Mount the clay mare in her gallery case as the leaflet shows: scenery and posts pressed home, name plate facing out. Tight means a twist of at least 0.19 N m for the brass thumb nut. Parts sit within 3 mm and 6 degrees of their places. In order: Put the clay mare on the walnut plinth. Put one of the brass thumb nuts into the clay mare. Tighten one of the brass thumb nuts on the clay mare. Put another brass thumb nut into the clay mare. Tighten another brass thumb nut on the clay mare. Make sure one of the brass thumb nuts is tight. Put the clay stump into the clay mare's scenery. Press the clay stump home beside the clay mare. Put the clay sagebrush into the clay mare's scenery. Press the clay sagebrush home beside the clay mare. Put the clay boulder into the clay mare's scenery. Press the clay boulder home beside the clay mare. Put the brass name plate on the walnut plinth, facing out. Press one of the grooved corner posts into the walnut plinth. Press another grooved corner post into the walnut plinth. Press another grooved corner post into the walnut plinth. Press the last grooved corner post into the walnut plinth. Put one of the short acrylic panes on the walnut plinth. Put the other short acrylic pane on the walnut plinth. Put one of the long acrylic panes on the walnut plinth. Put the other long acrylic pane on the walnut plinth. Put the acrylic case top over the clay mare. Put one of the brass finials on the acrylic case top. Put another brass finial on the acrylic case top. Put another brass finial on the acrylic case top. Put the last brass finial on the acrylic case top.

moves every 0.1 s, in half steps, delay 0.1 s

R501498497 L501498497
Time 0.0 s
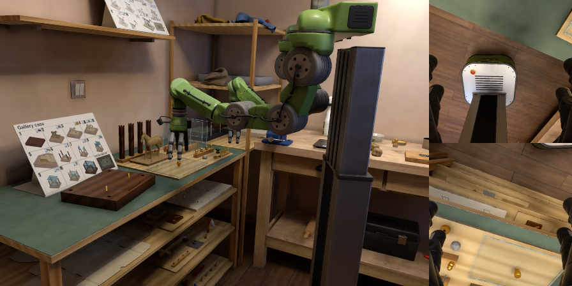C513 R531591674500600500489500401126t518426647i518574647m482574647r482426647e576556618 L469591594500600500511500599126t518574647i518426647m482426647r482574647e528543547

R501492497 L501492497
R502478499e498482501 L501478497e498482501
R504462498e500466500 L504462498e500466500
R504450498e500452500 L504450498e498454501
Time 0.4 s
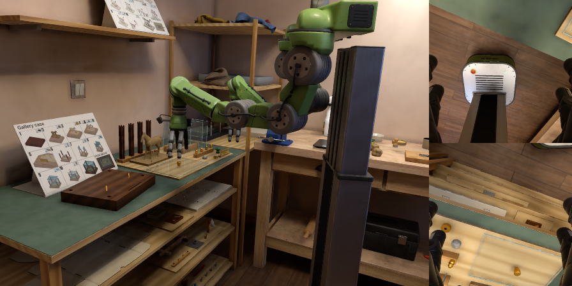C513 R530587674500600500489500401126t518426647i518574647m482574647r482426647e576552618 L469587594500600500511500599126t518574647i518426647m482426647r482574647e528540547

R503448496e500450500 L504448498e498452501
R503452496e498454501 L501452497e498452501
R501460497e498462501 L501460497e500458500
R501476497e498476501 L501476497e501470497
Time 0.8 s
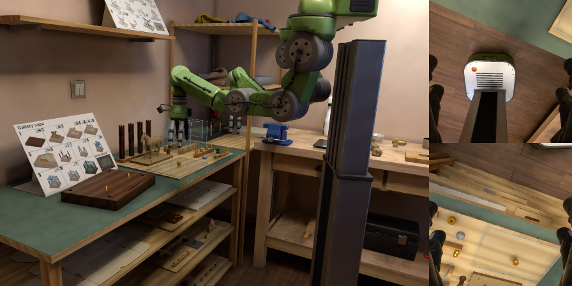C513 R531578674500600500489500401126t518426647i518574647m482574647r482426647e576544618 L469578594500600500511500599126t518574647i518426647m482426647r482574647e528532547

hold
hold
hold
hold
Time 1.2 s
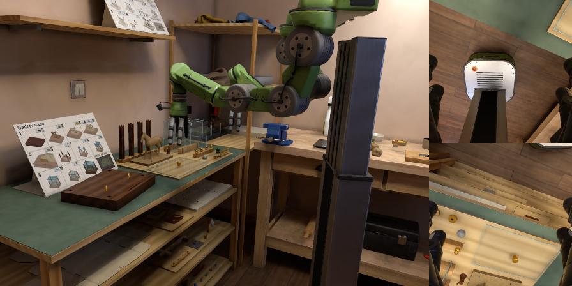C513 R531576674500600500489500401126t518426647i518574647m482574647r482426647e576541618 L469576594500600500511500599126t518574647i518426647m482426647r482574647e528528547

L502498495
Rt500506500i500494500m500494500r500506500 L497498481500496500500
Rt500512500i500489500m500489500r500511500 L488498462500490500500
Rt500511500i500489500m500489500r500511500 L479498435500482500500
Rt500509499i500489499m500489499r500511499 L471500411500478500500
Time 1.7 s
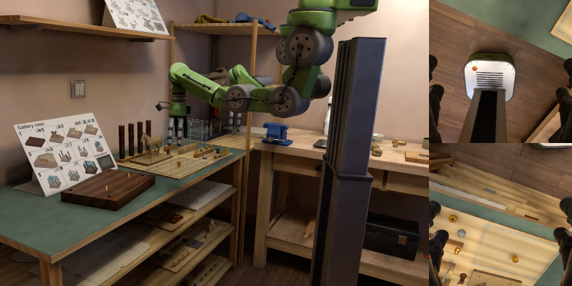C513 R531576674500600500489500401115t518435647i518565647m482565647r482435647e576541618 L467576589500600500506500600126t518574647i518426647m482426647r482574647e528529543

Rt500506500i500489500m500489500r500511500 L471500396500474500500
Rt500505500i500489500m500489500r500511500 L470498390500472500500
R502498499t500506500i500488500m500488500r500512500 L474498385500470500500
Rt500507500i500489500m500489500r500511500 L477498386500470500500
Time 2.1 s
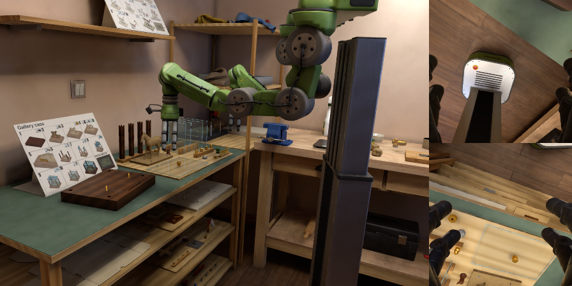C513 R531576674500600500489500401096t518442647i518554647m482554647r482446647e576541618 L462576571500600500490500599126t518574647i518426647m482426647r482574647e528531535

Rt500508500i500489500m500489500r500511500 L483500385497472499500
Rt500508500i500495500m500495500r500505500 L486498386497472499500
Rt500508500i500495500m500495500r500505500 L492500386498470501500
Rt500509500 L496500384500470500500
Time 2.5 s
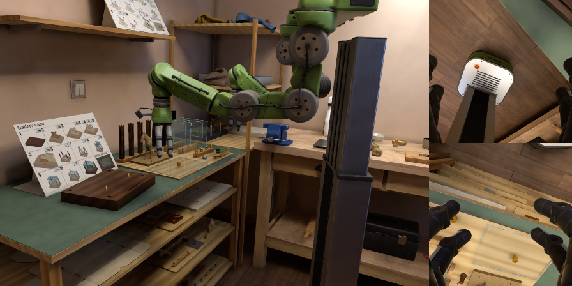C513 R531576674500600500489500401075t518452647i518542647m482542647r482458647e576541618 L458576547500600500469500595126t518574647i518426647m482426647r482574647e529532525

Rt500501500i500494499m500494499r500506499 L500500384499472498500
Rt500510499i500479497m500479497r500521497 L503500385497472499500
Rt500503500i500499500m500499500r500501500 L508500386498472501500
Ri500505501m500505501r500495501 L513498386498472501500
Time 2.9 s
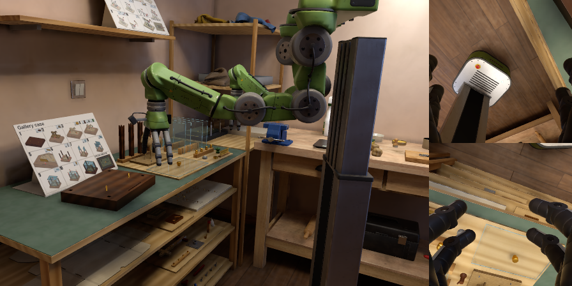C513 R531576674500600500489500401060t518458647i518534646m482534646r482466646e576541618 L457576523500600501450499587126t518574647i518426647m482426647r482574647e532533516

L519498386499472498500
L522500386499472498500
L527500388497474499500
L530498389498474501500
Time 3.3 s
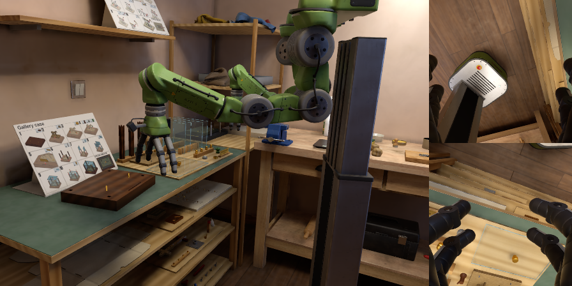C513 R531576674500600500489500401061t518461647i518538647m482538647r482461647e576541618 L461576499500600501433499574126t518574647i518426647m482426647r482574647e535534508

L535498391498474501500
L538500392500474500500
L538500396499476498500
L538500405499478498500
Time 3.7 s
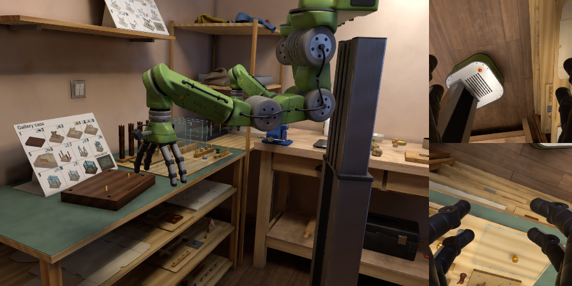C513 R531576674500600500489500401062t518461647i518539647m482539647r482461647e576541618 L469576474500600501419499559126t518574647i518426647m482426647r482574647e539534499

L530498427497482499500
L522498451497488499500
L511498477
hold
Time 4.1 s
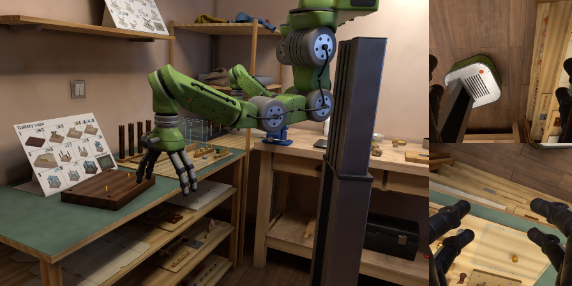C513 R530576674500600500489500401062t518461647i518539647m482539647r482461647e576541618 L475576460500600501413500549126t518574647i518426647m482426647r482574647e540534495

hold
L503500501
hold
hold
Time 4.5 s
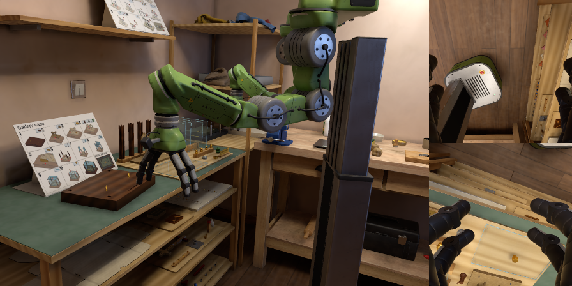C513 R530576674500600500489500401062t518461647i518539647m482539647r482461647e576541618 L475576460501600500413500549126t518574647i518426647m482426647r482574647e540534495

R504498500 L504498500
R504498500
hold
hold
B501500501
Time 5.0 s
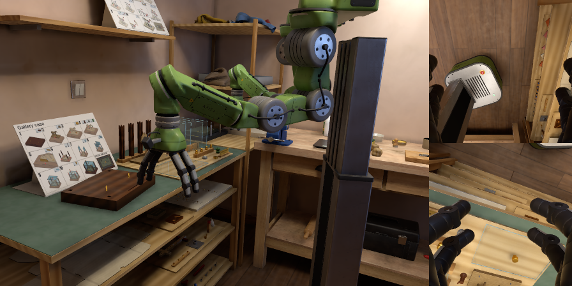C513 R531576674500600500489500401062t518461647i518539647m482539647r482461647e576541618 L475576460500600500413500549126t518574647i518426647m482426647r482574647e540534495

B506497508
B517492520
B529486535
R494504505 B540481548
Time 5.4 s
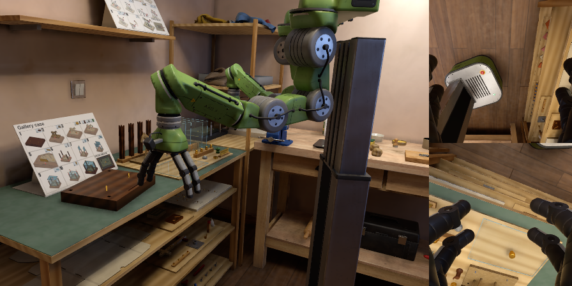C513 R524575673499600500493500400062t518461647i518539647m482539647r482461647e572541619 L476576457500600500411500546126t518574647i518426647m482426647r482574647e539534496

B548478558
B553477563
B554477563
B551478560
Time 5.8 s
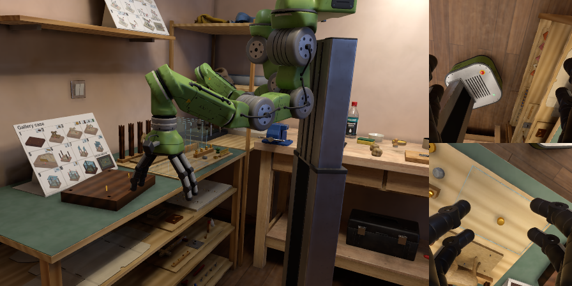C513 R485576671500600500509500400062t518461647i518539647m482539647r482461647e545541625 L474576450501600500405501531126t518574647i518426647m482426647r482574647e532534497

B544480554
B535484543
B524489529
B512495514
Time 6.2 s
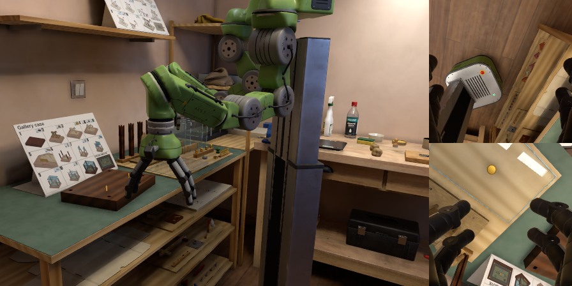C513 R453576663501600500524500403062t518461647i518539647m482539647r482461647e517541626 L474577442501600500401501517126t518574647i518426647m482426647r482574647e524534498

hold
hold
hold
hold
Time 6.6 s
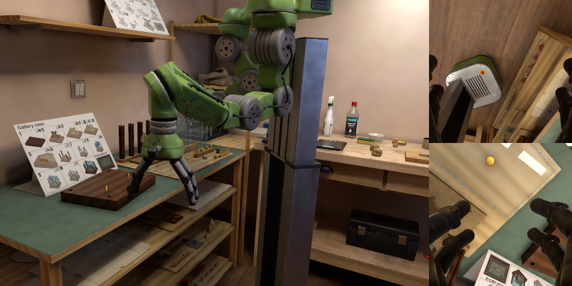C513 R452575661500600500525500403062t518461647i518539647m482539647r482461647e513541625 L476576441500600500401500515126t518574647i518426647m482426647r482574647e523534498

L494500501
hold
hold
hold
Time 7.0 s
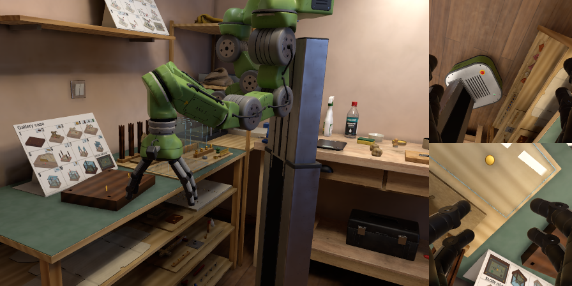C513 R450576661500600500525500403062t518461647i518539647m482539647r482461647e513541625 L474576441501600500401501515126t518574647i518426647m482426647r482574647e523534498

hold
hold
R487498509
R468500521
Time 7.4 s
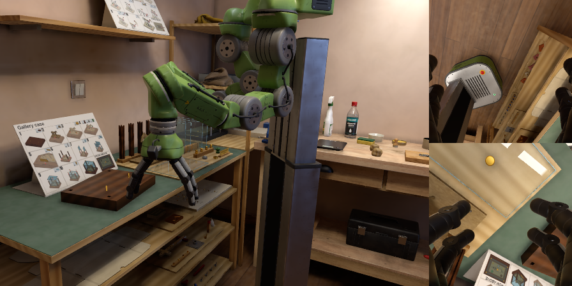C513 R451576661500600500525500403062t518461647i518539647m482539647r482461647e513541625 L475576441500600500401500515126t518574647i518426647m482426647r482574647e523534498

R454500529500502500500e455492527
R455500536501506502500e455490527
R465498538505524502500e466492521
R478498538508542503500e475496517
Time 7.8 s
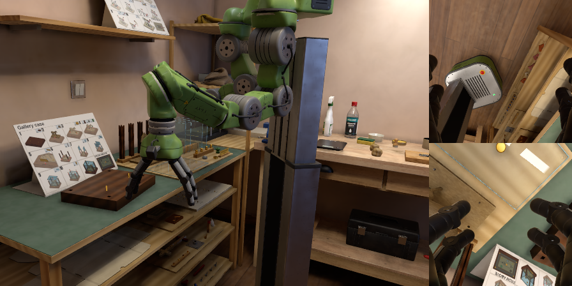C513 R441576668501600500521500402062t518461647i518539647m482539647r482461647e505539630 L474576441501600500401500515126t518574647i518426647m482426647r482574647e523533498

R487498536511554504500e481496512
R490498534513560503500e483496511
R490498534514562502500e480498510
R489498532515562499500e479500511
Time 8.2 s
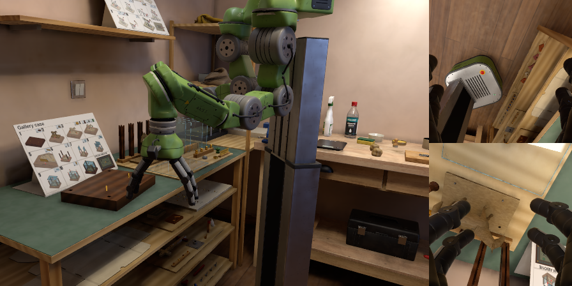C513 R438576675501600507482507402062t518461647i518539647m482539647r482461647e500538633 L475576441500600500401500515126t518574647i518426647m482426647r482574647e523533498

R488500530513562500500
R490500530512562501500
R490502530512562501500
R490502530510562502500e470494517
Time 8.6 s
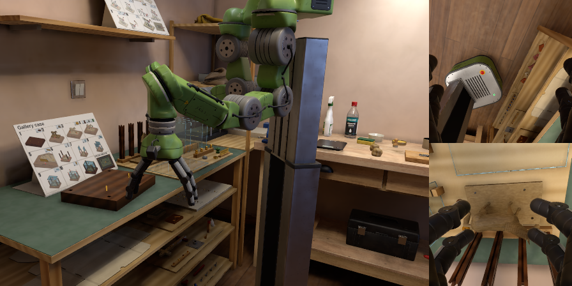C513 R435576682508599515437517424062t518461647i518539647m482539647r482461647e494539636 L474576441500600500401500515126t518574647i518426647m482426647r482574647e523534498

R487504527507562501500e468490521
R486508525504562500500e467484523
R483510524503562501500e464486527
R483510524501562502500e463482529
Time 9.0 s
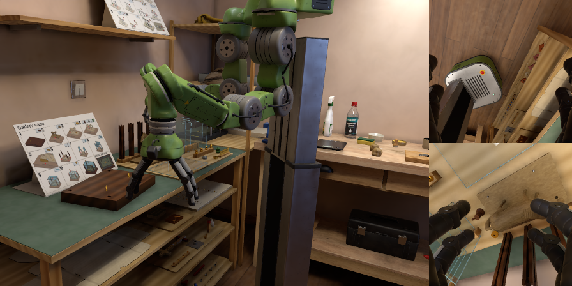C513 R432578687514598515413519455062t518461647i518539647m482539647r482461647e489537640 L475576441500600500401500515126t518574647i518426647m482426647r482574647e523533498

R482514522498562501500e461482533
R480512523497562499500e460478536
R480514523495562498500e462478539
R479514524495562498500e464474540
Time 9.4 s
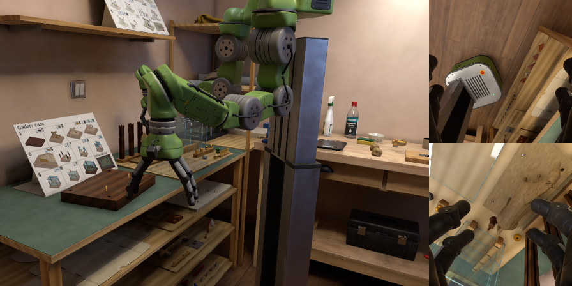C513 R427581692521598503402520503062t518461647i518539647m482539647r482461647e478531649 L475576441500600500401500515126t518574647i518426647m482426647r482574647e523534498

R478516522495560498500
R476516523495556498500
R479516520496546500500
R482514518496536500500
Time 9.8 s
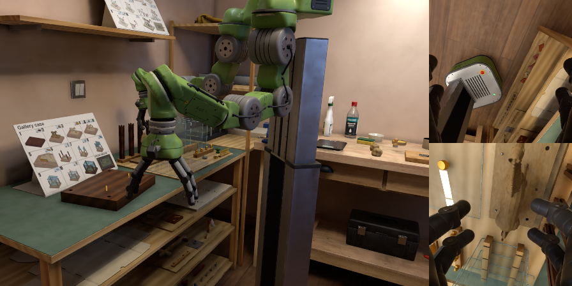C513 R422584696523597492410524537062t518461647i518539647m482539647r482461647e472528655 L475576442500600500401500515126t518574647i518426647m482426647r482574647e523534498

R485512514498520501500
R487508511
hold
hold
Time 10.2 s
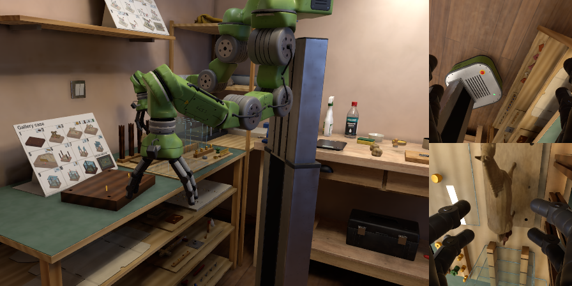C513 R419587699522597488416525548062t518461647i518539647m482539647r482461647e468528660 L475576442500600500401500515126t518574647i518426647m482426647r482574647e523534498

hold
R502498499
R502502499
R506514499
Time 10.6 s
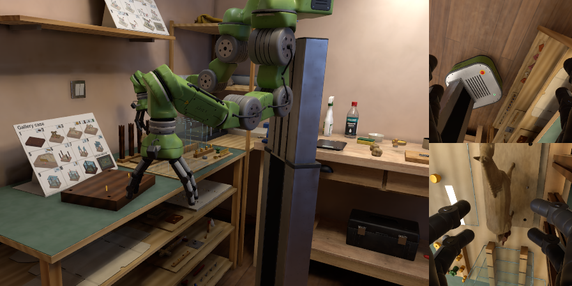C513 R419587699521597488415524548062t518461647i518539647m482539647r482461647e468528660 L475576442500600500401500515126t518574647i518426647m482426647r482574647e523534498

R513526498
R519540497
R518548496
R517550494
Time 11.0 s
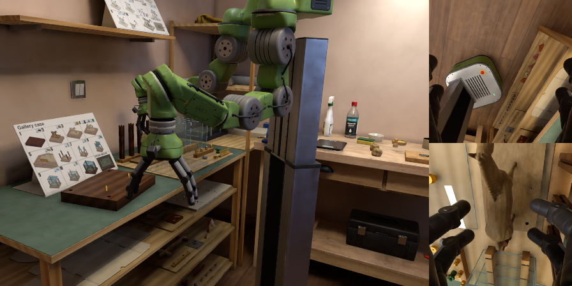C513 R421594699521597488415524548062t518461647i518539647m482539647r482461647e469531660 L475576442500600500401500515126t518574647i518426647m482426647r482574647e523534498

R514550493
R513544494
R509532496
R507516496
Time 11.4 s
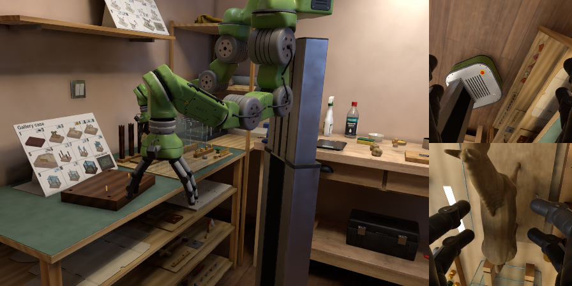C513 R423605698521597488416525548062t518461647i518539647m482539647r482461647e472538659 L475576442500600500401500515126t518574647i518426647m482426647r482574647e523534498

hold
hold
Rt500503500i500497500m500497500r500503500
Rt500508500i500492500m500492500r500508500
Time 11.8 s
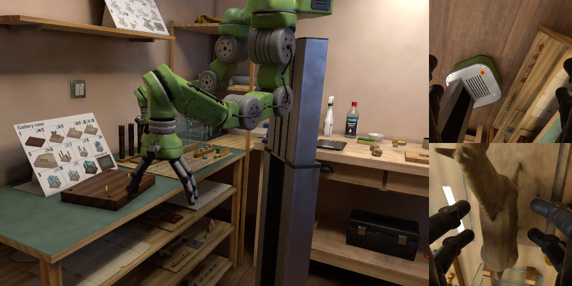C513 R424605698521597488415524548062t518461647i518539647m482539647r482461647e472538658 L475576442500600500401500515126t518574647i518426647m482426647r482574647e523534498

Rt500512500i500488500m500488500r500512500
Rt500512500i500488500m500488500r500512500
Rt500512500i500487500m500487500r500513500
hold
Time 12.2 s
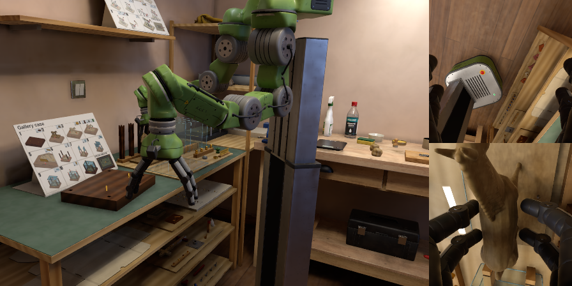C513 R424605697521597488415524548038t518473647i518527647m482527647r482473647e472538658 L475576442500600500401500515126t518574647i518426647m482426647r482574647e523534498

Rt500505498i500493498m500493498r500507498
Rt500513495i500483493m500484493r500517493
Rt500521491i500471486m500473487r500527487
Rt500522491i500471486m500473487r500527487
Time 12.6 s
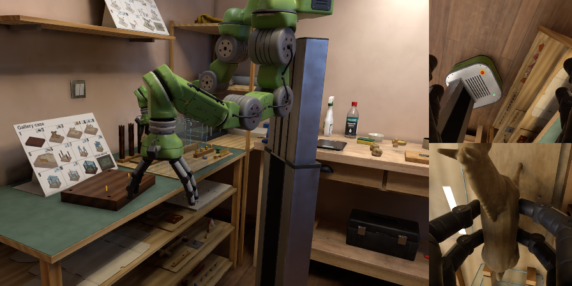C513 R424606697521597488415524547030t518476646i518522646m482521646r482479646e472539658 L475576442500600500401500515126t518574647i518426647m482426647r482574647e523534498

Ri500472487
hold
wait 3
R501490497
hold
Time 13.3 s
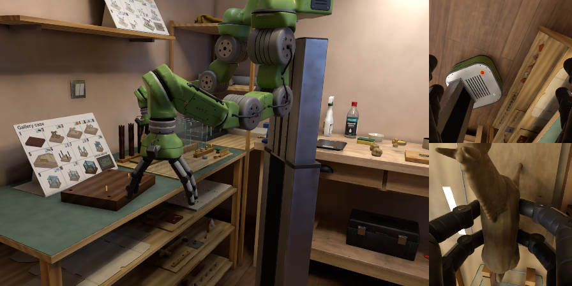C513 R424606697521597487415524547029t518477646i518522646m482521645r482479645e472539658 L474576442500600500401500515126t518574647i518426647m482426647r482574647e523534498

hold
hold
R504476498
R503458496
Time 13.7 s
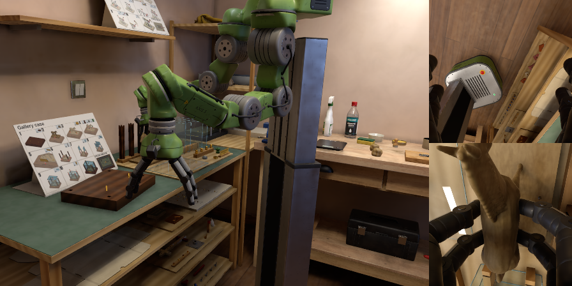C513 R424605697521597488415524547029t519477646i518522646m482521645r482480645e472539658 L474576442501600500401500515126t518574647i518426647m482426647r482574647e523534498

R502454490503498501500
R502456477500492500500
R503456452500476500500
R501452430500458500500
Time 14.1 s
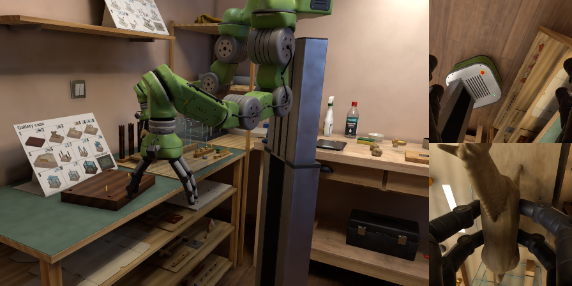C513 R424597695521597489413524544029t519477646i518522646m482521645r482480645e474538654 L474576442501600500401500515126t518574647i518426647m482426647r482574647e523534498

R501456412499444498500m500475489r500524489
R499454409499438498500
R498458411499436498500
R499460418499434498500
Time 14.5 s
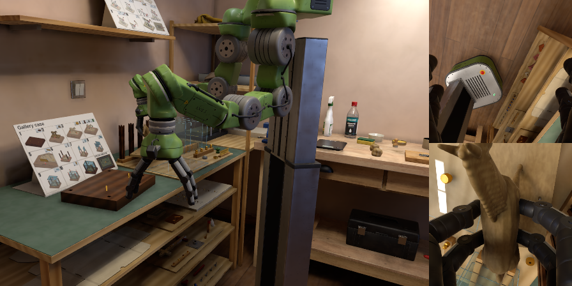C513 R424589677523597499403523507029t519477646i518522646m482521645r482480645e478536641 L474576442501600500401501515126t518574647i518426647m482426647r482574647e523534498

R501466421498434496500
R500468424498434496500
R498470425499434498500
R497470428499434498500
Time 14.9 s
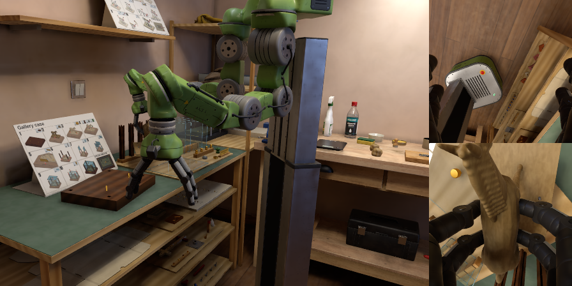C513 R423583662522597510411524462029t519477646i518522646m482521645r482480645e483533631 L474576442501600500401501515126t518574647i518426647m482426647r482574647e523534498

R497474428499434498500
R497476428499436498500
R498480429499436498500e524484468 Le497502499
R497480432499436498500e521494471
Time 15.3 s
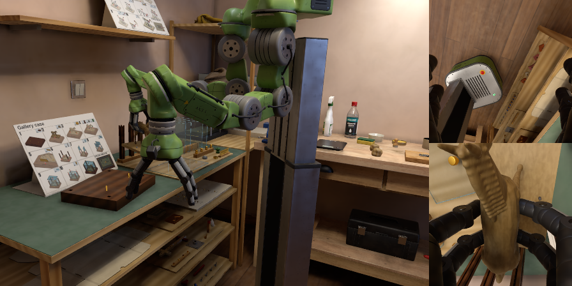C513 R423579649517597518434525429029t519477646i518522646m482521645r482480645e487531626 L474576441501600500401501515126t518574647i518426647m482426647r482574647e523534498

R496484433498436501500e517506476
R493486432498436501500e515516477 Le497502499
R490486431499436498500
R490490431499436498500
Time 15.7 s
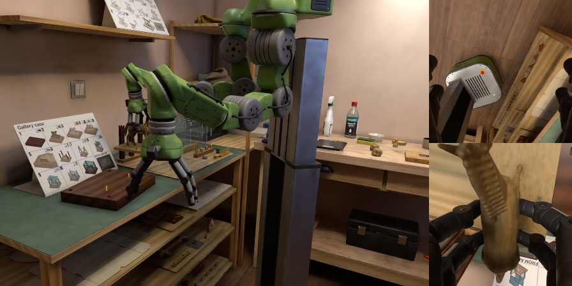C513 R421576635507597524473525407029t519477646i518522646m482521645r482480645e492532620 L475576441500600500401500515126t518574647i518426647m482426647r482574647e523534498

R489494434498436501500
R487498433498434501500
R484498432498436501500
R482502433500436500500
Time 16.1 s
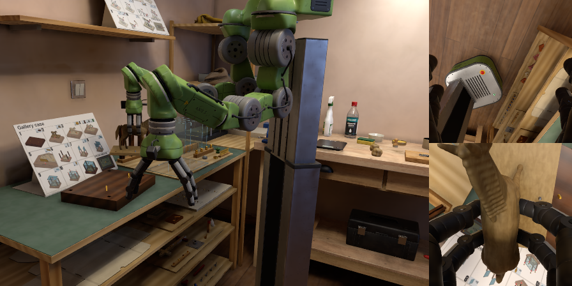C513 R418576620496597524519525405029t519477646i518522646m482521645r482480645e495534616 L474576441501600500401500515126t518574647i518426647m482426647r482574647e523534498

R478508433498436501500
R475512432498436501500
R471516429498436501500
R469518428499436503500
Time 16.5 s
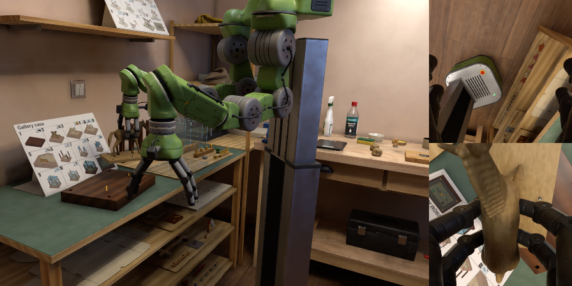C513 R413578606486597520560524424029t519477646i518522646m482521645r482480645e494536613 L475576441500600500401500515126t518574647i518426647m482426647r482574647e523534498

R463522427499436503500
R462526428498440501500
R464526437498452501500
R471522450498466501500
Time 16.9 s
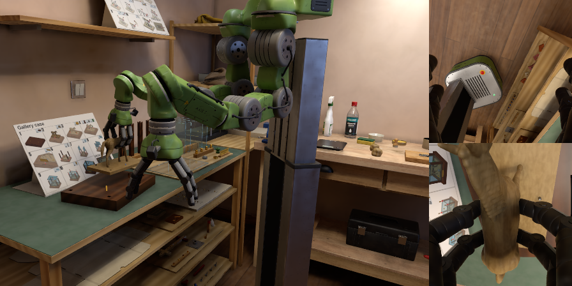C513 R404585588479597511590524462029t519477646i518522646m482521645r482480645e488538608 L475576441500600500401500515126t518574647i518426647m482426647r482574647e523534498

R479512468499482503500
R490506480
hold
hold
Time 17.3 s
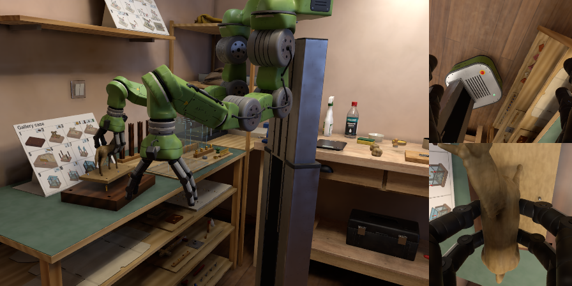C513 R400589581477597508593524473029t519477646i518522646m482521645r482480645e486538606 L474576441501600500401500515126t518574647i518426647m482426647r482574647e523534498

R502494504
hold
R501494502
Rt500521491i500471486r500524490
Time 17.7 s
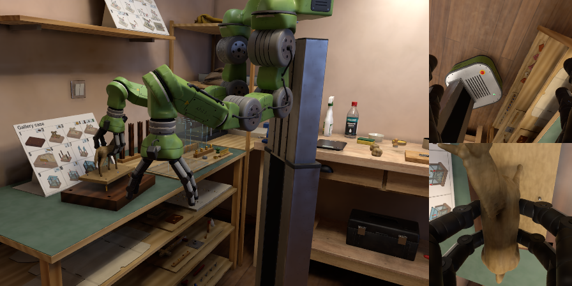C513 R400589581477597508593524473029t519477646i518522646m482521645r482480645e486538606 L475576441500600500401500515126t518574647i518426647m482426647r482574647e523534498

hold
hold
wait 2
R504496504
R503498505
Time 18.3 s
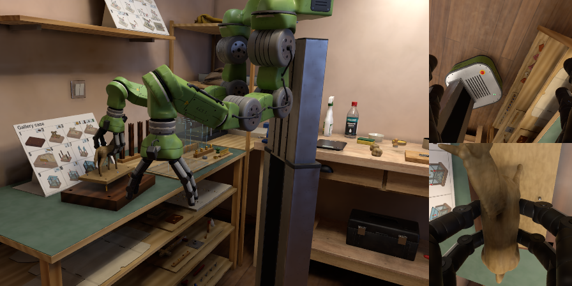C513 R400589581477597508593525473029t519477646i518522646m482521645r482480645e486538606 L475576441500600500401500515126t518574647i518426647m482426647r482574647e523534498

hold
R503494501
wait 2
R504498500
R507502501499500503500
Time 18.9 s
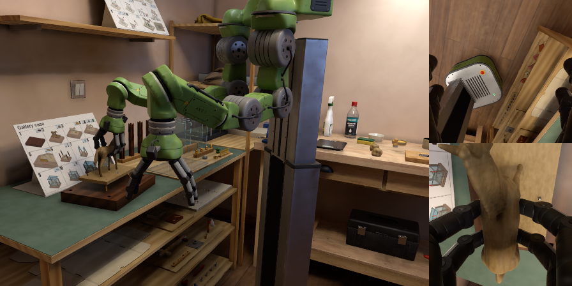C513 R400589581477597508593524473029t519477646i518522646m482521645r482480645e486539606 L475576441500600500401500515126t518574647i518426647m482426647r482574647e523534498

R509506500
R506504499500500504500
R504506500
R503504501
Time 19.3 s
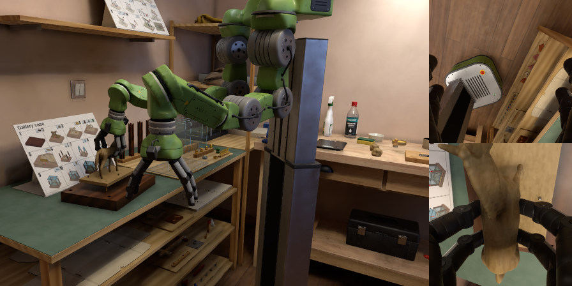C513 R401591581475597508593526473029t519477646i518522646m482521645r482480645e487540606 L475576441500600500401500515126t518574647i518426647m482426647r482574647e523534498

R503506501
R503506501
R503506501
R503504501
